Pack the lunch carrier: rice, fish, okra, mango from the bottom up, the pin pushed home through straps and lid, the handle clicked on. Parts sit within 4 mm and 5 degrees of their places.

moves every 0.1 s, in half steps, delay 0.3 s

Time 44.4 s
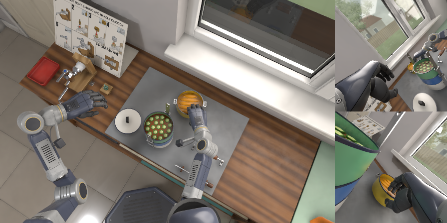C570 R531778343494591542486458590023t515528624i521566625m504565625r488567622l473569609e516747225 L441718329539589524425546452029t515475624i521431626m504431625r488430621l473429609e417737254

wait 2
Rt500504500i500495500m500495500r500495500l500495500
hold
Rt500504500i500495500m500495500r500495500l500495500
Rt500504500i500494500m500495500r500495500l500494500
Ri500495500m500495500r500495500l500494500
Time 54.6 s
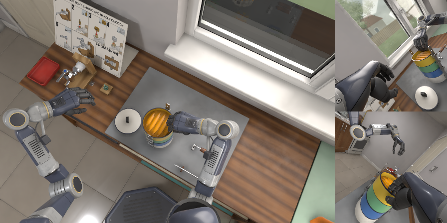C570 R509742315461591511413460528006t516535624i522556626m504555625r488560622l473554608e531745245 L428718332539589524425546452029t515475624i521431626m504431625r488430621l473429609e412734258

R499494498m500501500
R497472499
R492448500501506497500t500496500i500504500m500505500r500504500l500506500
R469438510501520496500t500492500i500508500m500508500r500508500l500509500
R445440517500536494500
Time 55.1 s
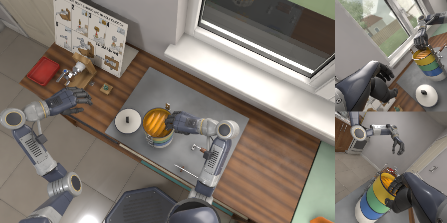C570 R509741315461591511413459528022t515528624i521565625m504565625r488566622l472566610e531745245 L426718332539589524425545452029t515475624i521431626m504431625r488430621l473429609e411734259

R430460524501546491500
R422482526501550491500
R420494527501552491500
R421500529503552491500
R423506528503550489500
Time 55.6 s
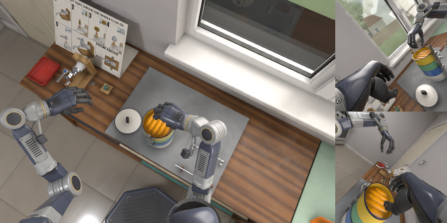C570 R495728322474594523424465556037t515521624i521573625m504573625r488574622l472575610e530745247 L426718332538589524425545452029t515475624i521431626m504431625r488430621l473429609e411734259

R423514528503550489500
R423534528503550491500
R427554527503548491500
R438576522504540492500
R449590518504532492500
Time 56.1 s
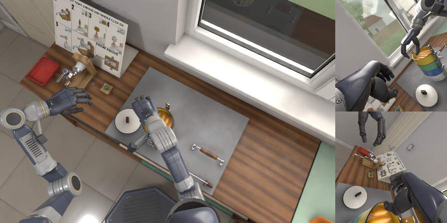C570 R474732331496595531456471585037t515521624i521573625m504573625r488574622l472576610e524745251 L426718332538589524425545452029t515475624i521431626m504431625r488430621l473429609e411734259

R459600515502526493500e491498505
R464602513501524496500
R468602512501524496500
R466596513501522496500
R472580511501518496500
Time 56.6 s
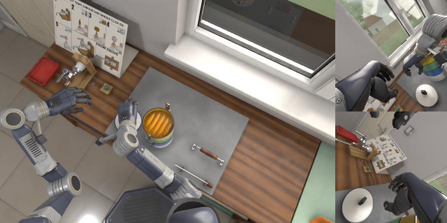C570 R461756337512594532482471594037t515521624i521573625m504573625r488574622l472576610e520745254 L426718332538589524425546452029t515475624i521431626m504431625r488430621l473429609e411734259

R481560506501514497500
R490532501500508500500
hold
hold
hold
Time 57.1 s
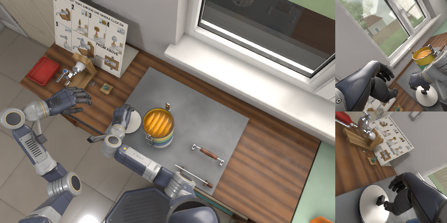C570 R455775340520593530496471595037t515521624i521573625m504573625r488574622l472576610e515743259 L426718332539589524425546452029t515475624i521431626m504431625r488430621l473429609e411734259

hold
hold
R502500499
L502498499
hold
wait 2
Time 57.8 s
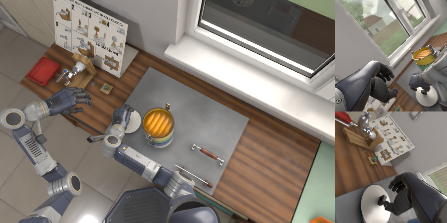C570 R455775340520594529496471596037t515521624i521573625m504573625r488574622l472576610e515743260 L426718332539589524425546452029t515475624i521431626m504431625r488430621l473429609e411734259

R503514497
R503528495 L501500497
R503530495
R501526497
R501522497
R499516498
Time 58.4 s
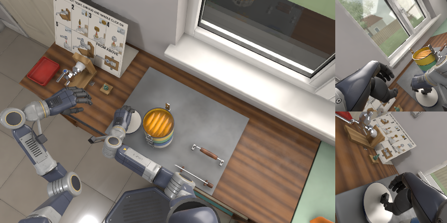C570 R455779339520594529496471596037t515521624i521573625m504573625r488574622l472576610e515743259 L426718332539589524425546452029t515475624i521431626m504431625r488430621l473429609e411734259

R499508498
hold
Rt501503501i500497501m500496500r500496500l500497500
Rt501504501m500495500r500495500l500496500
Ri500495500m500495500r500495500l500496500
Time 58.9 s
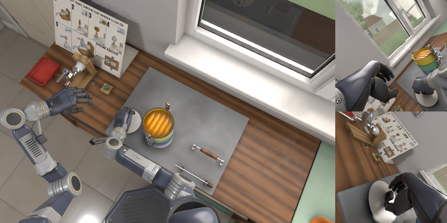C570 R455783339520594530496471596037t514521624i521573625m504573625r488574622l472576610e515743258 L426718332539589524425546452029t515475624i521431626m504431625r488430621l473429609e411734259

Rt502506500i500493500m500495500r500495500l500495500
Rt502506500i500493500m500499500r500495500l500495500
Rt501506500i500494500r500495500l500494500
Rt501501499i500498499m500498499r500494500l500493500
Rt502505499i500496499m500496499
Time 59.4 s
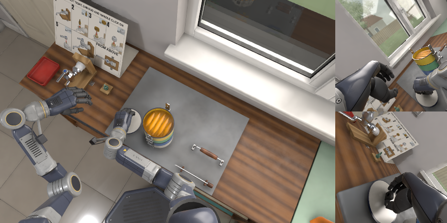C570 R455783339520594529496471596026t514526625i521566626m504568626r488567622l472570610e515743258 L426718332539589524425546452029t515475624i521431626m504431625r488430621l473429609e411734259

Rt502509497i500494498m500495498
Rt502512497i500493498
hold
R504496499m501495499r500499500
R502490499i499497499m501493498
R501478497t501507498i499500500
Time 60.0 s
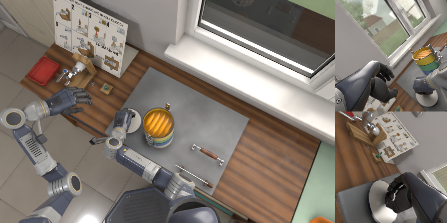C570 R455783339520594529496471596021t514529624i521563625m503567625r488560622l472562610e515743258 L426718332539589524425546452029t515475624i521431626m504431625r488430621l473429609e411734259

R499466498t499504499i500502501l501499500
R501462497m500494498
R501462497t498506499i501500500
R502476499t498507498i500498499
Rt498509498m501494498
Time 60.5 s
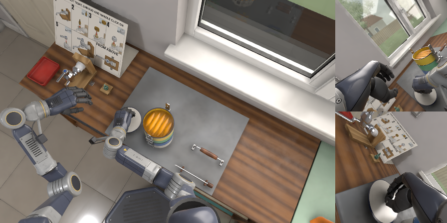C570 R455780339520594529496471596018t516531624i521560624m504567625r488559622l472561610e515743258 L426718332539589524425546452029t515475624i521431626m504431625r488430621l473429609e411734259

Rt499508498i499497499
R499498498t499509498r500499500
R499494498m500493498l500499500
R501472497
R503444497502498499500
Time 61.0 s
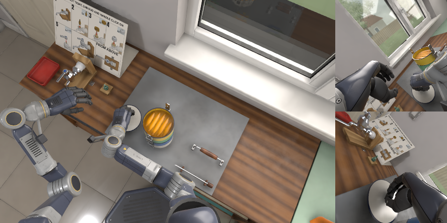C570 R455775339520594529496471596017t515531624i521559624m504567625r488559622l473561610e515743259 L426718332539589524425546452029t515475624i521431626m504431625r488430621l473429609e411734259

R505420496500496500500e502492520
R507402496500496500500
R511394495500494500500t498509498i500498500m501492498r500499500
R515394493498488501500
R520396492497484499500
